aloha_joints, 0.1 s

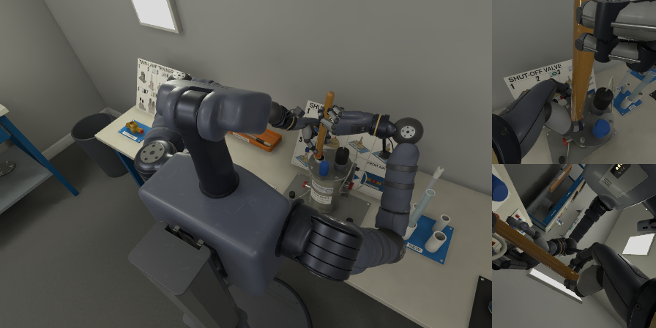R joints 35 20 -6 110 111 -82 -129, 484 -58 470, 53 84 -1, -85 53 0, 18, tips 17 26 125, 23 60 126, 6 59 125, -10 43 56, -22 42 51. L joints 94 35 -103 116 51 -40 102, 493 -48 313, -13 -57 -81, -98 22 0, 44, tips 15 -17 124, 23 -76 125, 6 -76 125, -10 -40 66, -21 -40 59. Torso joints 765. Base. Camera -184 -274 1034, 51 43 -75, 53 -84 -12
[1.640, 0.603, -1.793, 2.027, 0.887, -0.700, 1.774, 0.46, 0.015, -0.017, 0.124, 0.023, -0.076, 0.125, 0.006, -0.076, 0.125, -0.010, -0.040, 0.066, -0.021, -0.040, 0.059, 0.606, 0.348, -0.101, 1.911, 1.930, -1.425, -2.244, 0.19, 0.017, 0.026, 0.125, 0.023, 0.060, 0.126, 0.006, 0.059, 0.125, -0.010, 0.043, 0.056, -0.022, 0.042, 0.051, 0.765, 0.000, 0.000, 0.000]

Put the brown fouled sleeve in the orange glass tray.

[1.640, 0.604, -1.794, 2.027, 0.887, -0.700, 1.774, 0.36, 0.015, -0.025, 0.124, 0.023, -0.069, 0.125, 0.006, -0.068, 0.125, -0.010, -0.040, 0.066, -0.021, -0.039, 0.059, 0.606, 0.348, -0.101, 1.912, 1.930, -1.425, -2.243, 0.03, 0.021, 0.056, 0.115, 0.020, 0.039, 0.117, 0.006, 0.050, 0.121, -0.011, 0.042, 0.056, -0.022, 0.042, 0.051, 0.765, 0.000, 0.000, 0.000]
